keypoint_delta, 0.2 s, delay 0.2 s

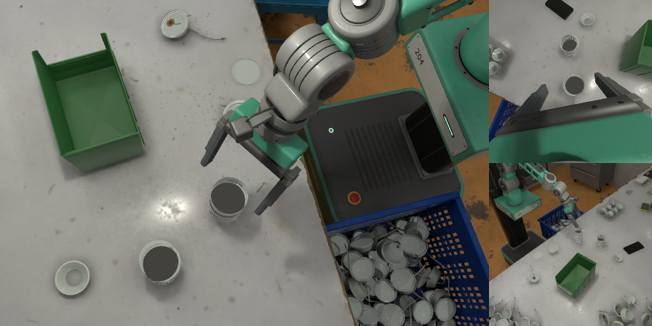R 50 676 177, -30 89 -34, -75 0 66, 110. Camera 895, 9 95 30, 100 -10 0

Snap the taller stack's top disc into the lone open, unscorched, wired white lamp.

R498510498470499527530499474
